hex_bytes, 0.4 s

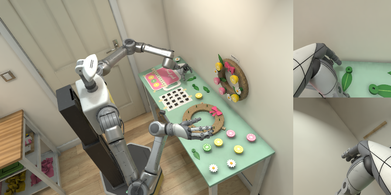R 83 875 653, 96 8 28, 29 -37 -88, 104, tips 9 -10 133, 25 112 135, 7 113 135, -11 113 131. L 78 1241 1435, 33 92 -23, -63 3 -78, 59, tips 10 2 134, 16 -101 135, 6 -47 80, -11 -44 72. Base. Camera 1301, -15 70 70, 98 21 0

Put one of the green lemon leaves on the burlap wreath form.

7F98058058008008000008008008008008008008008008008008008009B0973A4C800800800A5481B7637A47FD8B6770800800800800800800800800800
